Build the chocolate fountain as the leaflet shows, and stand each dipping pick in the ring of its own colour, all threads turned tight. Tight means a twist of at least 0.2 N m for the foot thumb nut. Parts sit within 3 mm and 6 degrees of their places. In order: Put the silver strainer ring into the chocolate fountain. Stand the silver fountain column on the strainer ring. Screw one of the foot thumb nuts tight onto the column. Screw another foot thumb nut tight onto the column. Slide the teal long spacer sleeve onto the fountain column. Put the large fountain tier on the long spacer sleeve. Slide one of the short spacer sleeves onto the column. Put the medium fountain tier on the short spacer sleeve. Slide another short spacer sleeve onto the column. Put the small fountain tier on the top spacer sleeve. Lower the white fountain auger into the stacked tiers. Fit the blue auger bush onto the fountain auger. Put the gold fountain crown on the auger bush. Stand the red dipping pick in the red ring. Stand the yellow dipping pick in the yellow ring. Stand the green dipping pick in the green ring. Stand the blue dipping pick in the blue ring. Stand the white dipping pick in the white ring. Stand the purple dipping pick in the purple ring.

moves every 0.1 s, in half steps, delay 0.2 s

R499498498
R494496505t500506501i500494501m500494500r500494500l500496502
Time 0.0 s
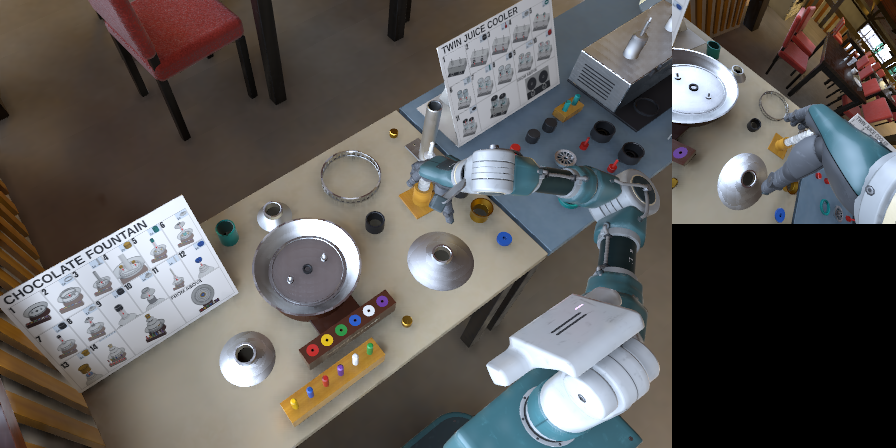C559 R549729400500600500442500581096t515488623i521606624m504606625r487607622l472604602e639716388

R486492519502500501500t500511501i500489501m500488500r500488500l500491504
R471498539503500503500t500511501i500488501m500488500r500488500
R457512560507500504500t500512500i500488500m500488500r500488500
R449534572509500505500t500512500i500489500m500488500r500488500l501495503
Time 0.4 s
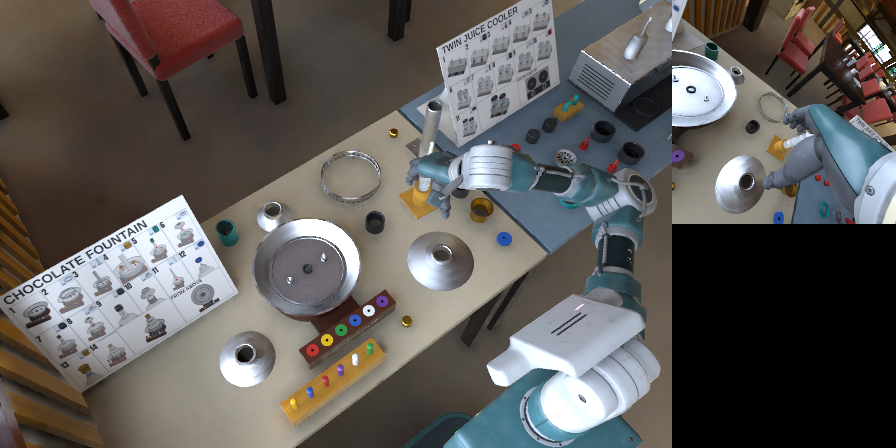C559 R547728404499600501442499581083t515498624i521595626m504596625r488596622l472597606e636716389

R447550578512500508500t500512500i500489500m500488500r500488500l501491503
R449566577514500510500t500513500i500489500m500488500r500488500l501486503
R451574573514500510500t500511500i500489500m500488500r500488500l500484501
R452580567515500511500t500510500i500488500m500488500r500488500l500488500
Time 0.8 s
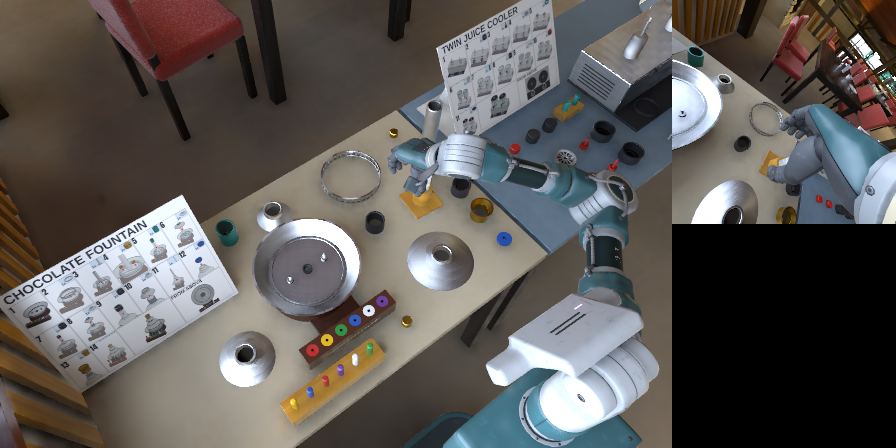C559 R536738421494600507442491581054t515512624i521581626m504582625r488582622l473587609e630722390

R453584565515500511500t500509500i500487500m500488500r500488500l500490500e485538495
R459588561515500511500t500509500i500494500m500495500r500495500l500490500
R462592557515500511500t500508500i500494500m500495500r500495500l500495500
R464600550515500511500t500504499i500496499m500498499l500495500
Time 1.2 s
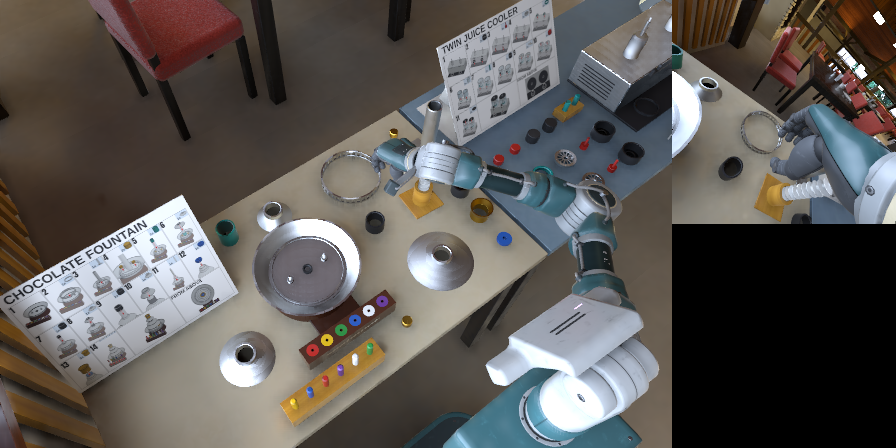C559 R526754435488598516443479580029t515524624i521567626m504568625r488568622l473572609e626730389

R468604544515500511500t501515495i500489497m500493498l500498500
R475604534514500508500t500501500i500498500m500499500
R482600524510500507500t501510498i500495499m500498500
R490584512506500506500t499494502i500505501m500501501e486536485
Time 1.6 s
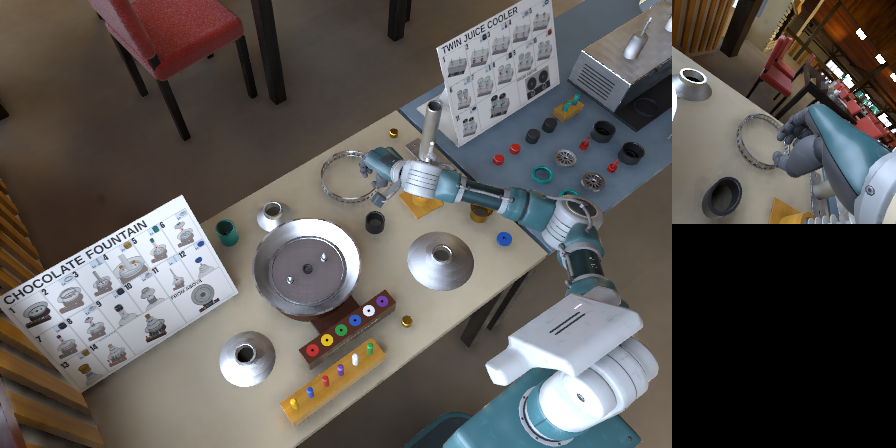C559 R520773445482595525445470577013t515534622i521560624m504564624r488565622l472567609e622738387

R495562503505500504500
R498532499i500505501
R499514498t500497501
hold
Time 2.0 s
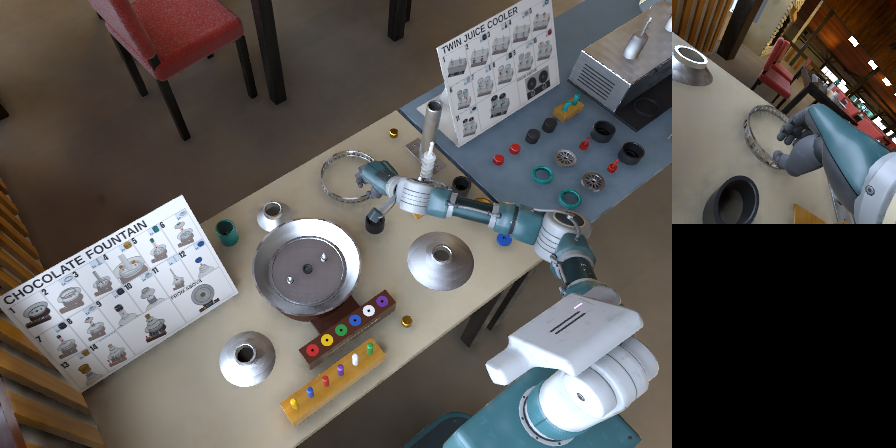C559 R518788448479594529445465576018t515531624i521563625m504564625r488565622l472567609e619745384

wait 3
R499498496
R499496496
R499496496
hold
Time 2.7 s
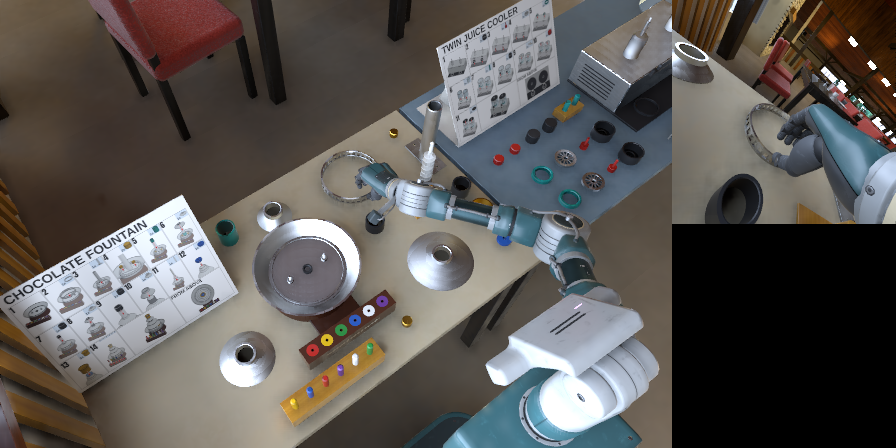C559 R518789448479593529446464576020t515529624i521564625m504564625r488565622l472567609e619747384

hold
R501500498
R501508498
R501520498
R499532498501500502500
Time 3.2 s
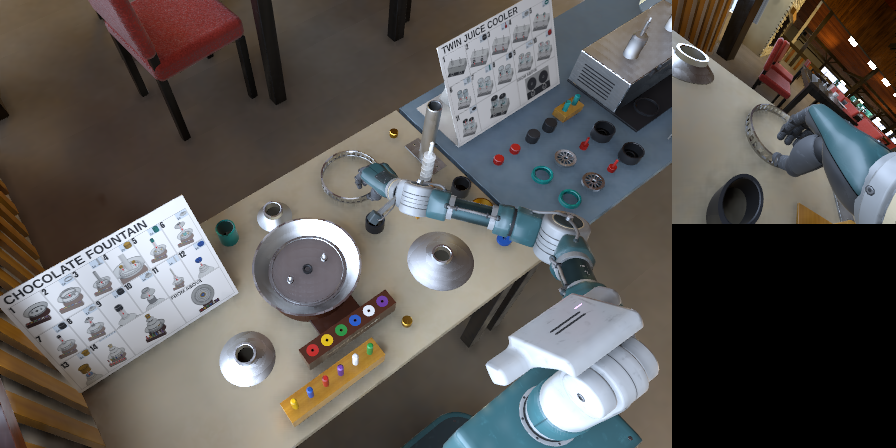C559 R518789448479593529446464576020t515529624i521564625m504564625r488565622l472567609e619747384

R498536499t500503500i500498500m500497500r500497500l500497500
R500530500t500505500i500495500m500495500r500495500l500495500
R501520498t500505500r500495500l500495500
R501510498t500505500i500495500m500495500r500494500l500495500
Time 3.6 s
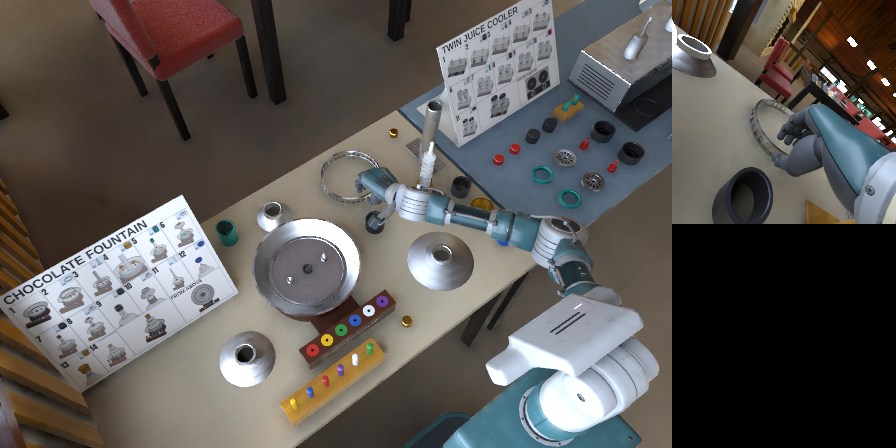C559 R518796448478593529446464576018t515530624i521564625m504563625r488564622l472566609e618750382

R499504498t500504500i500495500m500495500r500494500l500495500
R499502498t500504500i500495500m500495500r500494500l500495500
Rt500504500i500494500m500495500r500494500l500494500
Rt500505500i500494500m500495500r500497500l500495500
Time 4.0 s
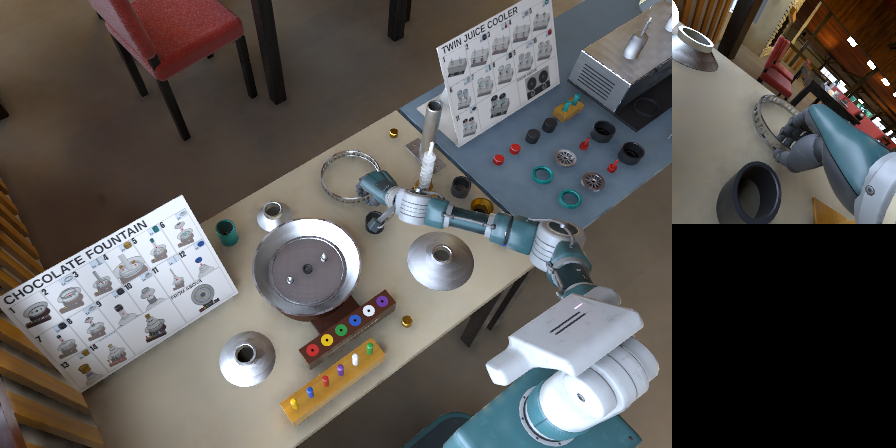C559 R518798448478593529446463576006t515536624i521557626m504556625r487557622l472559609e618751381

Rt500504499i500497499m500500499r500498499l500495500
Rt501510496i499495497m500499499r501496498
Rt502517493i499492496m500498498
hold
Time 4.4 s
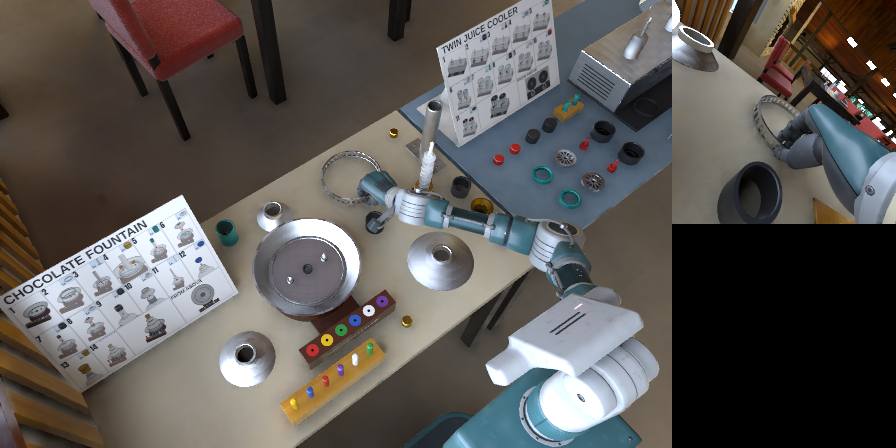C559 R518798448478593529446463576002t515537625i521555626m504553625r487555622l472553609e618751381

Rt501516494i500490496m500496498l501499500
R501496498
R501482498
R499464498500500500500
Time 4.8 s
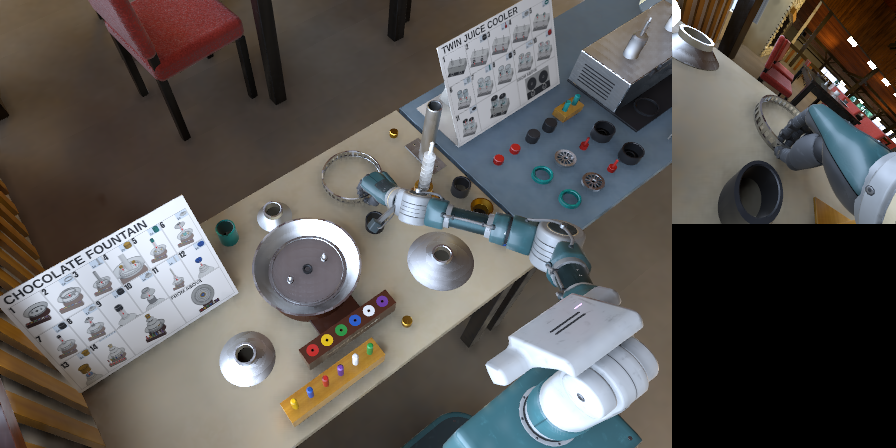C559 R518798448479593529446464576000t515539624i521555626m504553625r488555622l472552609e618751381

R499440496500496500500
R498422493500492500500e517458520
R496406480500484500500e525448522
R492402464500474500500e527446521
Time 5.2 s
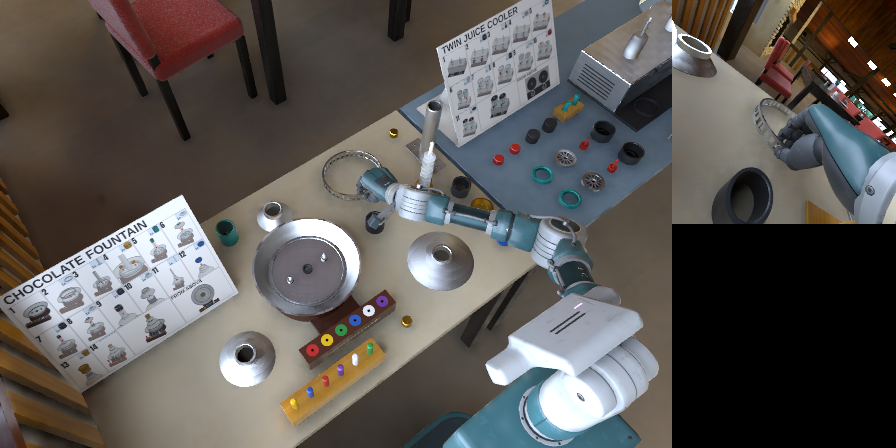C559 R518792448479593529445464575000t516539624i522556626m504553625r488554622l473551609e619748383

R487414446500466500500e531450516
R482428434502462501500
R480444427500462500500
R480452427499462502500
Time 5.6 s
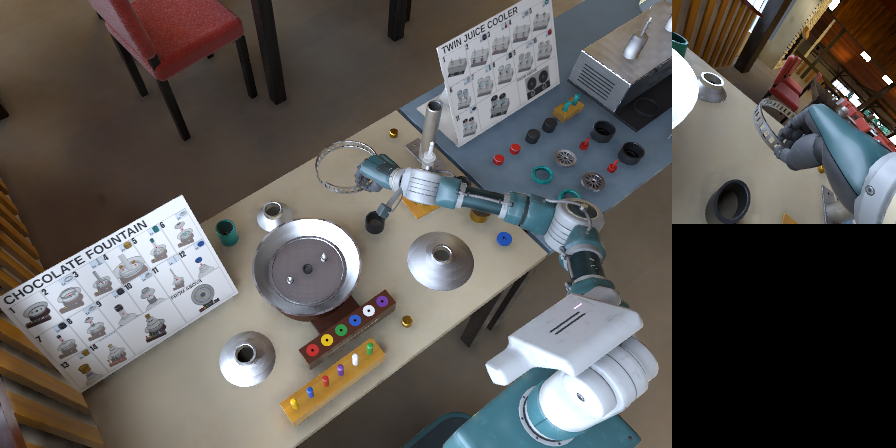C559 R516772440473593524431464563000t516539624i522556626m504553625r488554622l473551609e626736387

R481462425499462502500
R481468425500462500500
R480472423500462500500
R478476422499462502500
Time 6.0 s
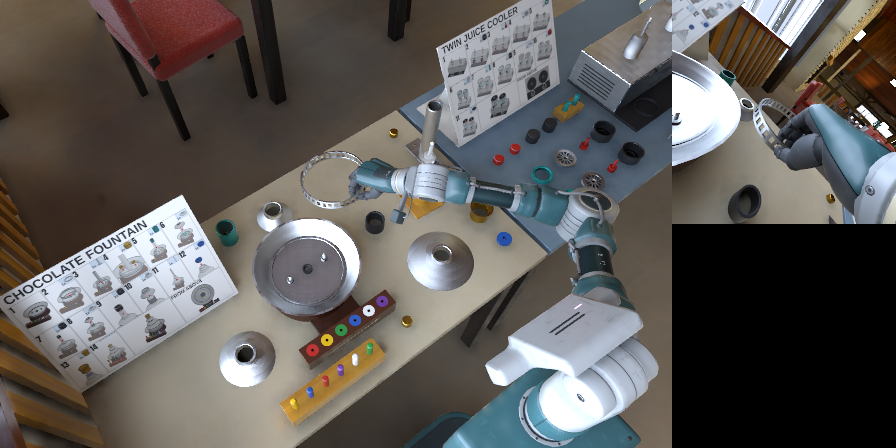C559 R512764427468593518419464545000t516539624i522556626m504553625r488554622l473551609e628732388

R476480420499462502500
R478486416500462500500t500515494i498488495m501497499r500496498
R475488409500462500500
R474496406500464500500
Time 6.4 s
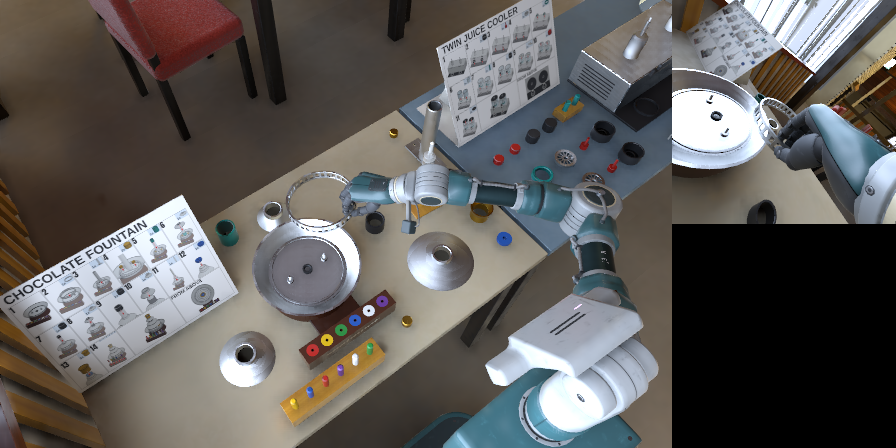C559 R508759411465593508410464522000t516539624i522556626m504553625r488554622l473551609e628728389

R477512411500470500500e480506502
R479526425500476500500e481512500
R487542452498484501500e489520497
R493554475498490501500e494526494
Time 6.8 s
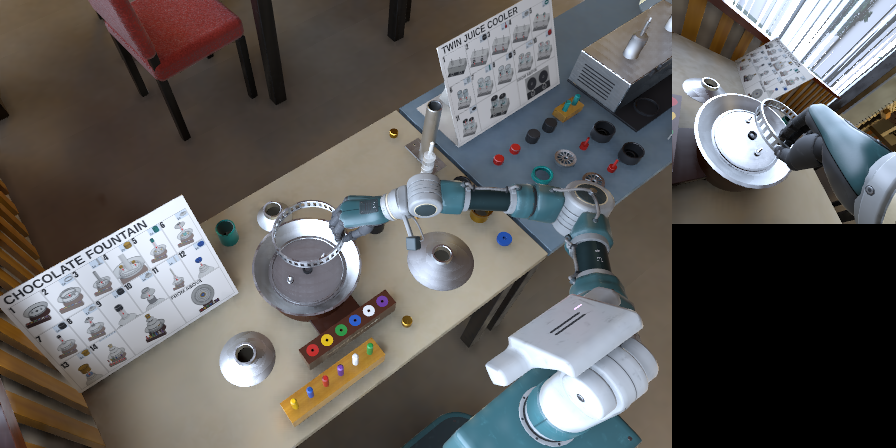C559 R503759393464593500407464499000t516540624i520556626m504552625r487553622l473551609e624729390

R499552491
R499538496
R501520498502500501500
hold
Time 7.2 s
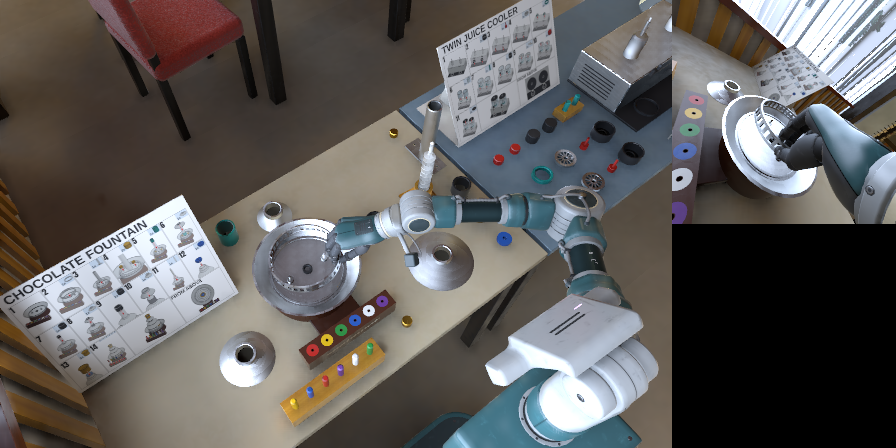C559 R501769386464593496407464492000t516539624i520556626m504552625r487553622l473551609e622733389

hold
hold
R505508491504500501500
R508518488506502502500t499515495m500498499
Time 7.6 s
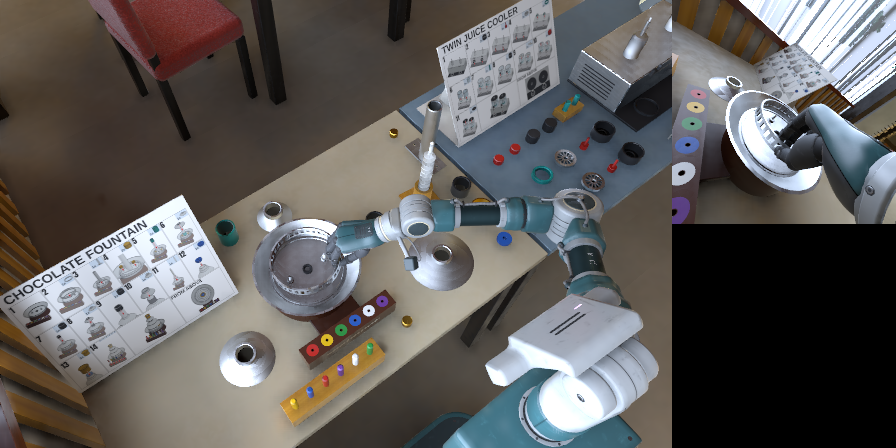C559 R501772386464593496407464491000t516539624i520556626m504552625r487553622l473551609e622734389

R508522486506502500500
R503518490505502497500
R500516494504500495500
R497514495502500494500
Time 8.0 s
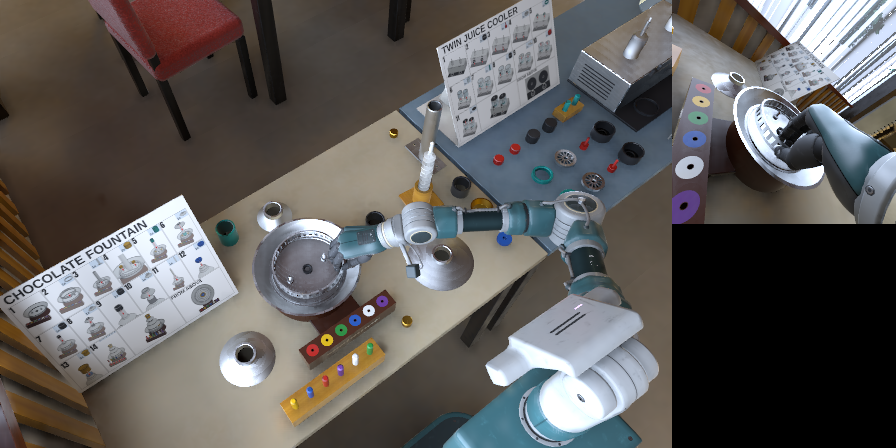C559 R502775385464593500407464491000t515539624i520556626m504553625r487553622l473551609e624735388

R497512497500500494500
R497512497500500494500
R497512497501500496500
R497512497
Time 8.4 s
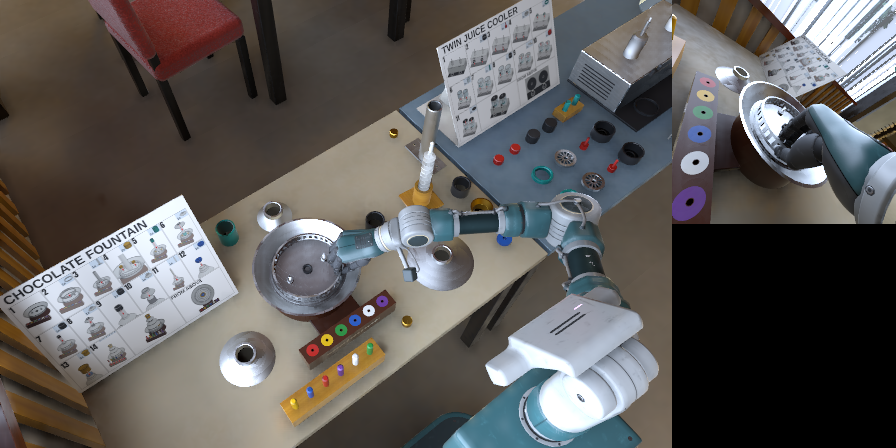C559 R502779384468595500405469491000t515540624i520556626m504553625r487553622l473551609e622736388

R499508498
hold
hold
R499502496501500498500t499507497i500494498m500499499r500499499
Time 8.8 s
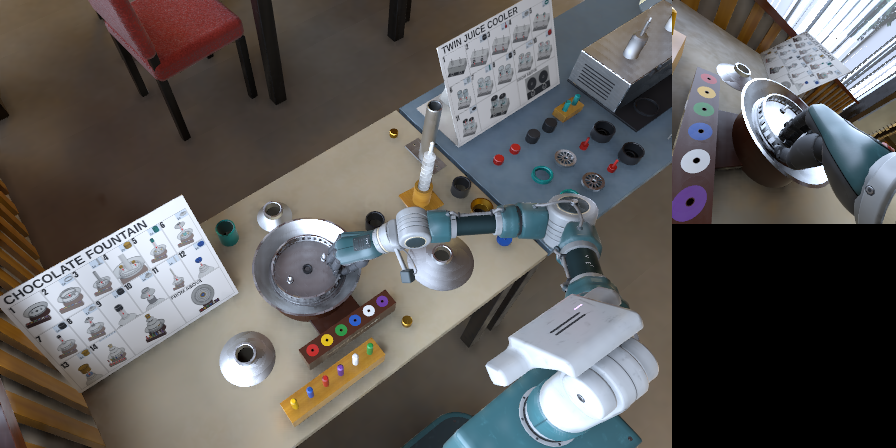C559 R502780384469595501405470491000t515540624i520555625m504553625r487553622l473551609e621737388

Rt500499500i500499500m500499500r500499500
Ri500501500m500501500r500501500l500501500
R501502498t500498500i500502500m500502500r500502500l500502500
Rt500497500m500503500r500503500l500503500
Rt500497500i500502500m500503500r500503500l500504500
Rt499493500i500505499m500506500r500507500l500506500
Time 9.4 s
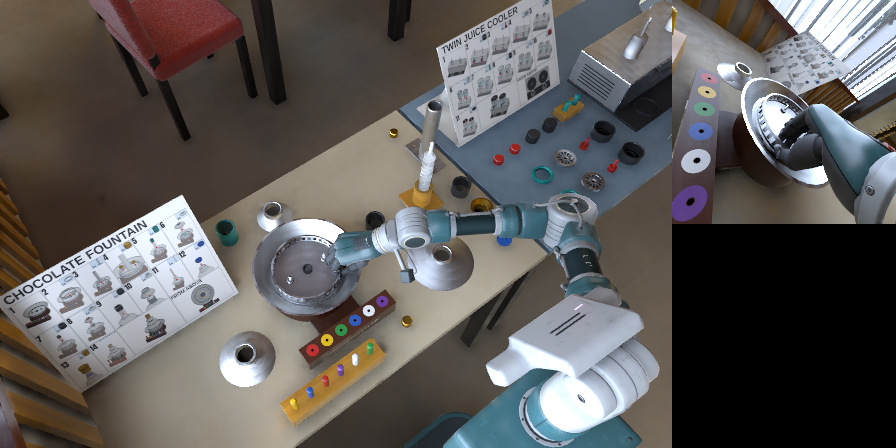C559 R502780384470595501405470491002t516539624i521558626m504554625r487555622l473552609e620737388

Rt499493501i500504500l500509500
Ri500502500m500504500l499508500
Rt500496501l500506500
R501492496
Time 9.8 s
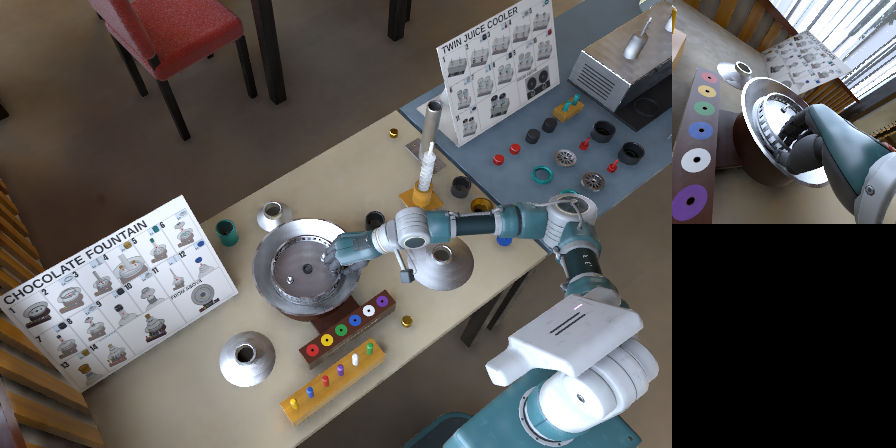C559 R501781385470595501405470491012t515534624i521562625m504560625r487562622l473560609e620737388

R501480496t500496501
R499462498
R499448498t500499500
R499446498t500502500
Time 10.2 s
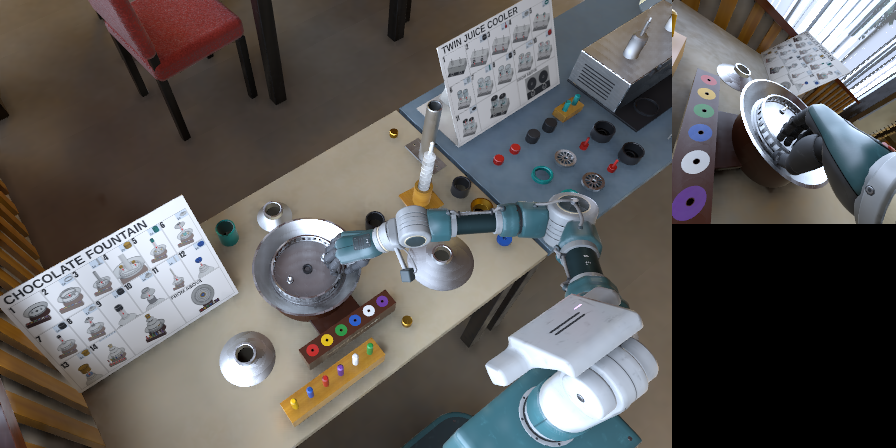C559 R502778384470596501405471491016t515531625i521562626m504561625r487562622l473564609e621736388

R499454498
R499470498e500482506
hold
hold
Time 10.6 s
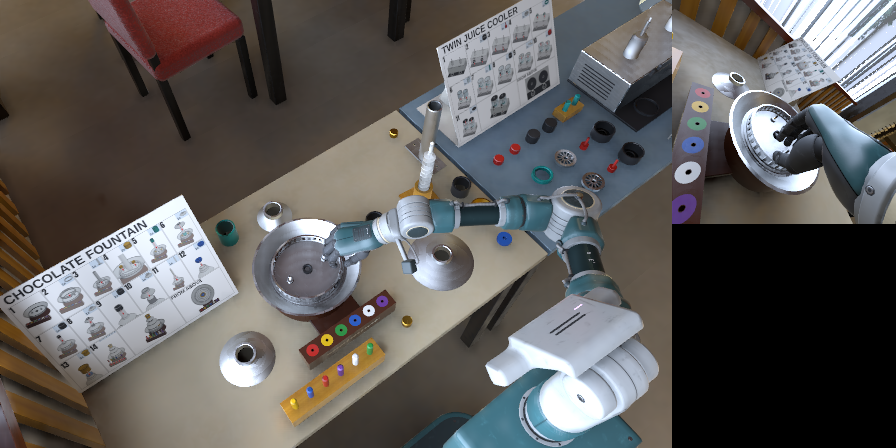C559 R502769384470595501405470491014t515532625i521562626m504561625r487562622l473564609e621733389

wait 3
Rt500495501i500506502m500497498r501499499
Rt500482502i499521503m501486486r501489492l501496498
Rt500467501i497535500m501482468r502478474l505481487
Rt500462498i495536496m501488459r502480459l507473467
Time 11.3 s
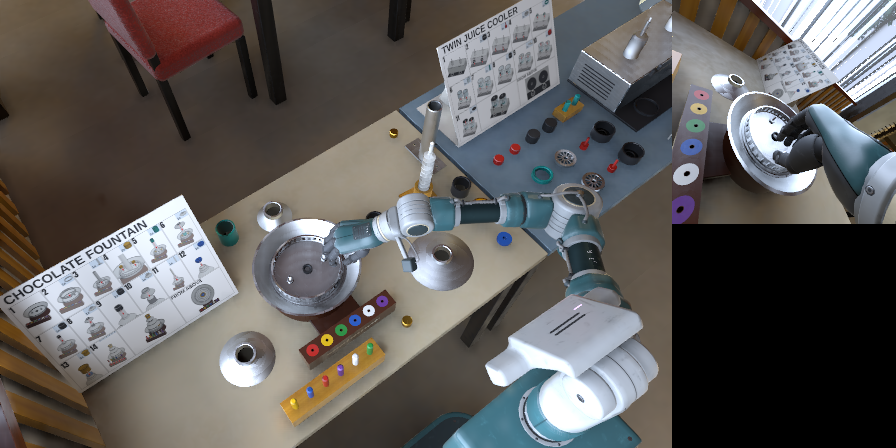C559 R502768385470595501405470491017t515530625i521565627m504559624r488561621l473564609e621731390

Rt500472496m501497467r501491458l505481458
Rm501501482r500499471l501495468
Ri499503499m501500492r501500490l499502484
Rr500500498l500500495
